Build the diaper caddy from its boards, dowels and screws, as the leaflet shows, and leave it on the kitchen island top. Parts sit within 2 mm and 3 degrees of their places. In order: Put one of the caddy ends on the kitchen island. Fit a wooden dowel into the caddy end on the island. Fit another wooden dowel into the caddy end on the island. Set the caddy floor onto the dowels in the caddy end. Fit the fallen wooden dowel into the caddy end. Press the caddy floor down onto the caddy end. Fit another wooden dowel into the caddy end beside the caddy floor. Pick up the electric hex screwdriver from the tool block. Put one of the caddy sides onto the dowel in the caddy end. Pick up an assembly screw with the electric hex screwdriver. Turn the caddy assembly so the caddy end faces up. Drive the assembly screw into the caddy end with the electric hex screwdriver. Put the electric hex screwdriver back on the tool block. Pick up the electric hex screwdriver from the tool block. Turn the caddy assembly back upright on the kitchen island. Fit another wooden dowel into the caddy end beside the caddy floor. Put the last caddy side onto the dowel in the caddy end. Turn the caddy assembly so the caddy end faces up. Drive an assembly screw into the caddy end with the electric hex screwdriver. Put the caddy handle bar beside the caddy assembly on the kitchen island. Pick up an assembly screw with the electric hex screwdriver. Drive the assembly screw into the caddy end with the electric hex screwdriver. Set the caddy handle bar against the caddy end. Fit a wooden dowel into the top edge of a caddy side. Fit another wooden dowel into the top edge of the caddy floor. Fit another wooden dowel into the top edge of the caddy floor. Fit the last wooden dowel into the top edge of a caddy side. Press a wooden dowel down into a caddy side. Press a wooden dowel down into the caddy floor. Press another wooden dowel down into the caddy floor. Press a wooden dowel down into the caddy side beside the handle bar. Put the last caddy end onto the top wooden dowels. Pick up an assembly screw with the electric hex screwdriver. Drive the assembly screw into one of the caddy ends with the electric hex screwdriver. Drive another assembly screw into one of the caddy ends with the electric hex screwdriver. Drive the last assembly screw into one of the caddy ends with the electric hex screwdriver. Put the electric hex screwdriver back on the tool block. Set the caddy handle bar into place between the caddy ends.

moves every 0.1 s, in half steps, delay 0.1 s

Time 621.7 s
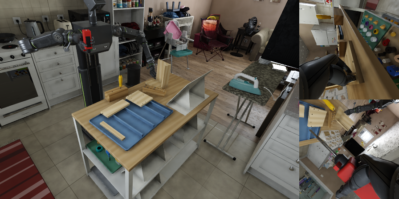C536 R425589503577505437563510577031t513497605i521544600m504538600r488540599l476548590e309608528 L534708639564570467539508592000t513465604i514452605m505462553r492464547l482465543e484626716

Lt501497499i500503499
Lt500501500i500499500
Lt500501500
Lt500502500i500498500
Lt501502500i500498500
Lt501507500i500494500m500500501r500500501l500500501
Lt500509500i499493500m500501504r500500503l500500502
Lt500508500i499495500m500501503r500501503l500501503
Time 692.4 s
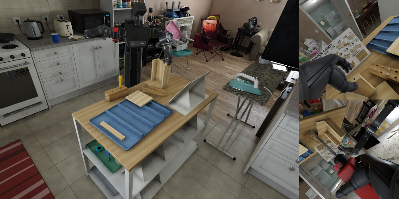C536 R440611629536505407593510536031t513497605i521544600m504538600r488540599l476548590e353631709 L552652603491599492435500576036t513485605i520437605m505437605r492466556l482467550e558619699

L499534502
L499542502
L498544503
L498536503499498502500
L498526503
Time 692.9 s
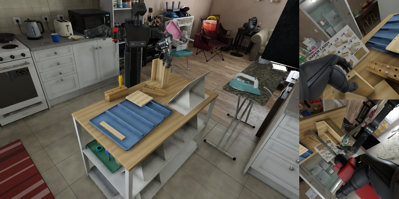C536 R440611629536505407593510536031t513497605i521544600m504538600r488540599l476548590e353631709 L552660603491599492435500576036t513485605i520437605m505437605r492466556l482467550e559623699

L499518502
L501508503500500500500
hold
hold
Lt500496500i500503500m500503500
Lt500494500i500505500m500505500
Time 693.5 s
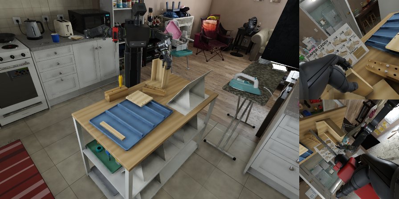C536 R440611629536505407593510536031t513497605i521544600m504538600r488540599l476548590e353631709 L551662603491599492434500575035t513485605i520437605m505437605r492466555l482467550e559624698

Lt500494500i500505500m500505500
Lt500495500i500505500m500505500
Lt500495500i500505500m500505500
Lt500495500i500505500m500505500
Lt500495500i500505500m500506500
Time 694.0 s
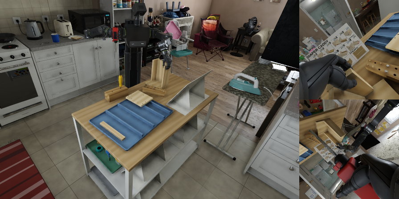C536 R440611629536505407593510536031t513497605i521544600m504538600r488540599l476548590e353631709 L551662603491599492434500575019t513476605i520445605m505445605r492466555l482467550e559624698

Lt500495500i500505500m500506500
Lt500499500i500505500m500506500
Li500505500m500504500
Lt500490497i499504499m500505498
Lt503471488i498512495m499513493r500500498l500500498
Lt506458475i496519490m498520487
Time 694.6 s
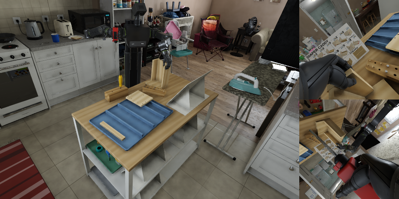C536 R440611629536505407593510536031t513497605i521544600m504538600r488540599l476548590e353631709 L552662603491599492434500575010t513473605i520451606m506451606r492466555l482467550e559624698

Lt507455469i496522488m498522485r500500498l501500498
L502500504499500502500i495522488m498523485r500500498l501500498
L511496512494500505500m498522486r500500498
L525492524489500512500t507456470r500500498l500500498
L543488540482500519500i496523488r500500498l500500498
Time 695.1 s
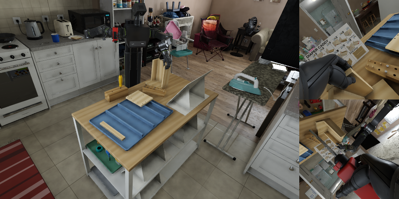C536 R440612629536505407593510536031t513497605i521544600m504538600r488540599l476548590e353631709 L553662604488599490434500575008t513471604i520450605m505451605r492466552l483467547e563625700

L557486551476500527500e600512569
L563486560474500531500r500500498l500499498
L566492563473500532500
L566498560473500532500
L567504558473500532500r500499498l500499499
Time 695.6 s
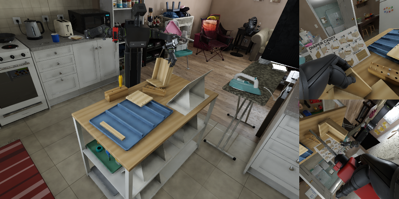C536 R440611629536504407593510536031t513497605i521544600m504538600r488540599l476548590e353632709 L564660614469591472434501575008t513472604i519450605m505451605r492466549l482466544e584629717

L567510558473500532500
L567516558473500532500
L565522557473500532500
L565528554474502533500r499499499l500499499
L561536552474502533500e530526584
